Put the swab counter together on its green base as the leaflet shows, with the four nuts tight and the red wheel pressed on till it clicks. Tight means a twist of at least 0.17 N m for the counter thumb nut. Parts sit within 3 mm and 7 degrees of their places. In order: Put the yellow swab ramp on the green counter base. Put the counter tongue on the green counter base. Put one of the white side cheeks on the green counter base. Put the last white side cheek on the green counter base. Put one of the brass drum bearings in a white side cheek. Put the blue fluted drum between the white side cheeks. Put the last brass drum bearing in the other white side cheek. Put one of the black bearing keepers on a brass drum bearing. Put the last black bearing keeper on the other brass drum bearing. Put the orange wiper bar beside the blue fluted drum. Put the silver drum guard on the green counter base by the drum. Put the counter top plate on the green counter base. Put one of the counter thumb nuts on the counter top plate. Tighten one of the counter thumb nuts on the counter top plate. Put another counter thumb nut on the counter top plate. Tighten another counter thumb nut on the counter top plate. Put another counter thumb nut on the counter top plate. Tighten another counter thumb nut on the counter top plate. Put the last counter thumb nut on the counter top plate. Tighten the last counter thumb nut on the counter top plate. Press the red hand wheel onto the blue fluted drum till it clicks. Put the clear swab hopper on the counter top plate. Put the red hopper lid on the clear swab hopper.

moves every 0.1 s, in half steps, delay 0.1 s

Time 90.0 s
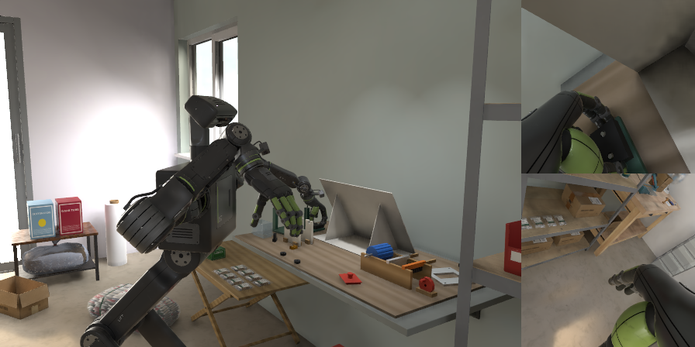C508 R510567495500600500584500446096t515488623i521606624m504606625r487607622l472604602e445557458 L566636761490599500424492436050t515485624i524421625m507421625r489457556l478458551e487556722

L499492497
L499486497
L501480498
L501478498
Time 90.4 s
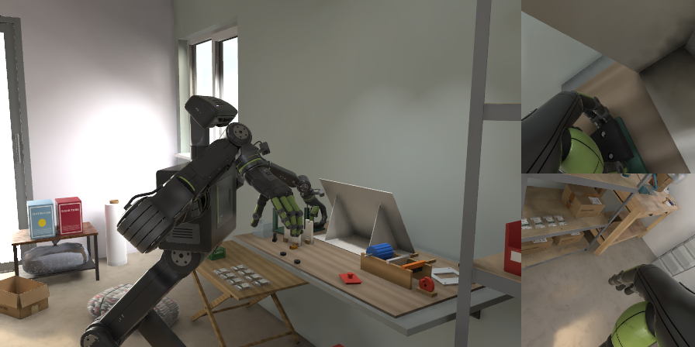C508 R510567495500600500584500446096t515488623i521606624m504606625r487607622l472604602e445557458 L566634761490599500424492436050t516485624i523420625m506421625r489457556l478458551e486555722

L501480498
L501484498
L501490498
Lt503458486
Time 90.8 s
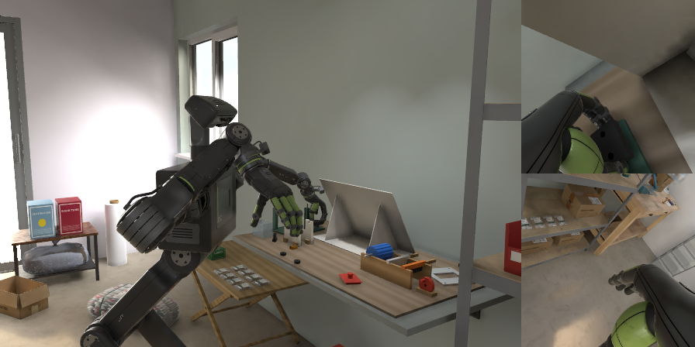C508 R510567495500600500584500446096t515488623i521606624m504606625r487607622l472604602e445557458 L566631761490599500424492436050t516485624i522420625m506421625r489457556l478458551e486554722

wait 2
L498496499
L496498501504504501500
L494502504508508503500
L495506502t501458486i499520496
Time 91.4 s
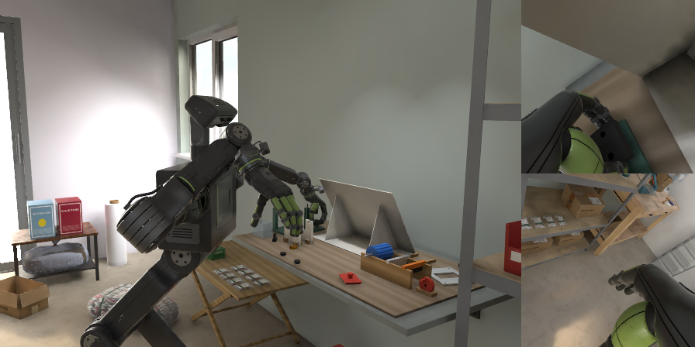C508 R510567495500600500584500446096t515488623i521606624m504606625r487607622l472604602e445557458 L566631761490599501423492436050t516485624i522420625m506421625r489457556l478458551e485554722

L497510503
L497514503
L497518503
L497512503
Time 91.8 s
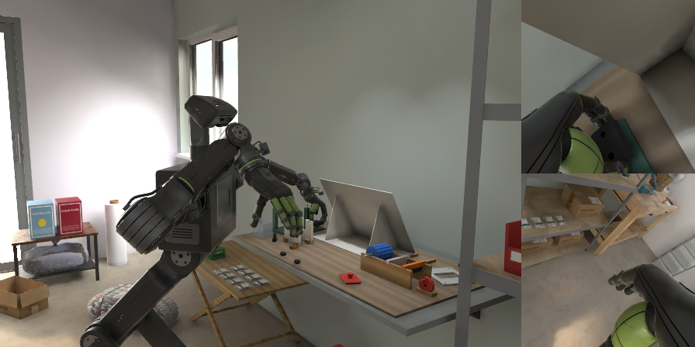C508 R510567494500600500584500446096t515488623i521606624m504606625r487607622l472604602e445557458 L566633761489599503422493438050t516485624i523420625m506421625r489457556l478458551e486554722

L497510503
L497510503
L497512503
hold
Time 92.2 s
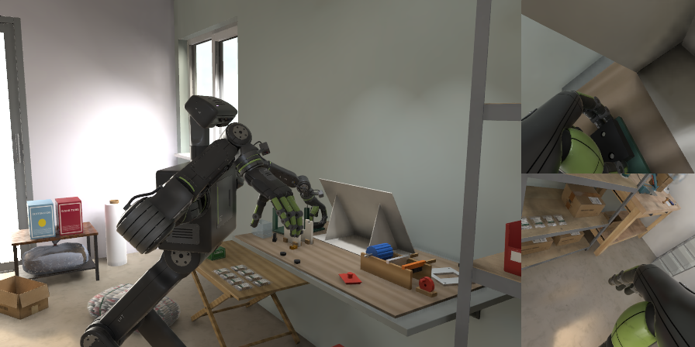C508 R510567494500600500584500446096t515488623i521606624m504606625r487607622l472604602e445557458 L566635761489599503422493438050t516485624i523420625m506421625r489457556l478458551e486555722

hold
Lt503458487
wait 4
L497502501500500500500
hold
hold
